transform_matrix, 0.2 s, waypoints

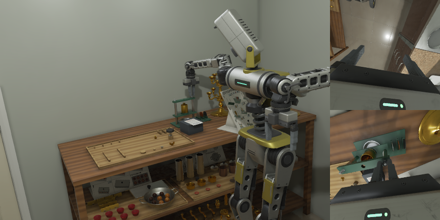R -4 -736 210, 0 0 -100, -100 -1 0, 15. L 286 443 299, 0 0 -100, 0 100 0, 110. Base. Camera 1091 1279 774, -38 -88 -28, -90 42 -9
right matrix: 0.005 -1.000 0.000 -0.004 -1.000 -0.005 0.001 -0.736 -0.001 0.000 -1.000 0.210; gripper: 0.015
left matrix: -1.000 0.000 0.000 0.286 0.000 1.000 0.001 0.443 0.000 0.001 -1.000 0.299; gripper: 0.110
base: 0.000 0.000 0.000

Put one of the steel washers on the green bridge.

right matrix: 0.005 -1.000 0.000 -0.004 -1.000 -0.005 0.001 -0.736 -0.001 0.000 -1.000 0.205; gripper: 0.012
left matrix: -1.000 0.001 0.000 0.286 0.001 1.000 0.001 0.443 0.000 0.001 -1.000 0.299
